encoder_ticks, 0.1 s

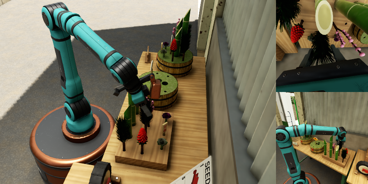R joints 46 -8 108 23 66 -62, 515 -351 252, 42 8 -91, -17 99 0, 59. Camera 525 -1152 971, -5 79 -62, 100 6 0
2566,1961,3282,2305,2800,1341,59

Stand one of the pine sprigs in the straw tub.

2557,1962,3226,2295,2848,1373,55
